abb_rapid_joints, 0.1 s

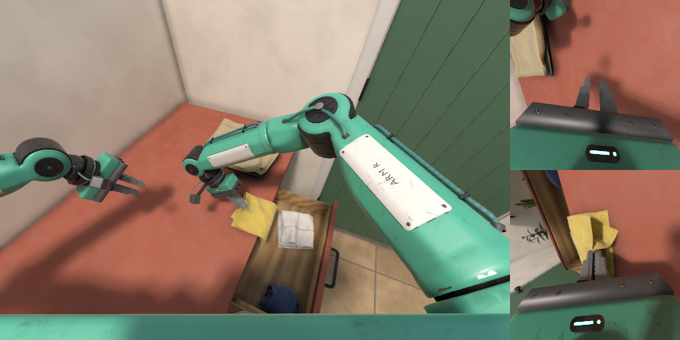R joints 90 -13 -124 68 110 -97 -82, 500 44 855, -24 -58 -78, 30 72 -63, 2. L joints 89 84 -99 125 90 -52 -91, 485 339 973, 31 -39 -87, -68 55 -49, 17. Torso joints 654. Base. Head 0 48. Camera 134 3 1443, 67 0 -75, 0 -100 0
T_ROB_R: MoveAbsJ [90.3,-13.0,-123.9,68.1,110.5,-97.4,-81.6], vmax, fine, tool0;
T_ROB_R: g_MoveTo 2.3;
T_ROB_L: MoveAbsJ [89.1,84.2,-99.1,125.4,90.0,-52.5,-91.5], vmax, fine, tool0;
T_ROB_L: g_MoveTo 16.8;
Set_torso [654.2];
Set_base [0.0,0.0,0.0];
Set_head [-0.1,48.1];

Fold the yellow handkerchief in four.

T_ROB_R: MoveAbsJ [89.0,-13.0,-122.8,67.0,109.0,-99.1,-81.8], vmax, fine, tool0;
T_ROB_R: g_MoveTo 0.0;
T_ROB_L: MoveAbsJ [89.2,84.2,-99.2,125.4,90.1,-52.5,-91.5], vmax, fine, tool0;
Set_base [0.0,-0.1,0.0];
Set_head [-0.2,48.1];
